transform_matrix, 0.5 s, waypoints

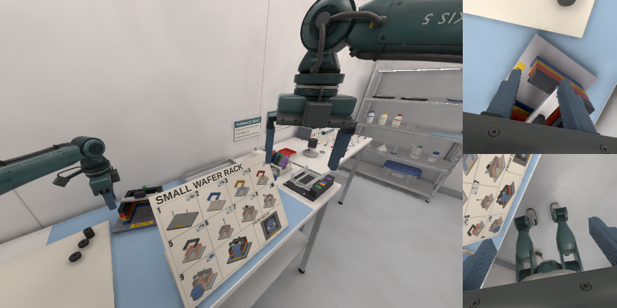R 413 -55 376, 0 0 -100, 0 -100 0, 110. L 437 520 132, 0 0 -100, 66 75 0, 44. Base. Camera 119 20 520, 88 19 -44, 21 -98 0
right matrix: 1.000 0.000 0.000 0.413 0.000 -1.000 0.001 -0.055 0.000 -0.001 -1.000 0.376; gripper: 0.110
left matrix: -0.747 0.664 0.001 0.437 0.664 0.747 -0.001 0.520 -0.002 0.000 -1.000 0.132; gripper: 0.044
base: 0.000 0.000 0.000

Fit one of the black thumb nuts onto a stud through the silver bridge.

right matrix: 1.000 0.000 0.001 0.413 0.000 -1.000 0.000 -0.056 0.001 0.000 -1.000 0.376
left matrix: -0.965 0.264 0.003 0.346 0.264 0.965 -0.001 0.585 -0.004 0.000 -1.000 0.053
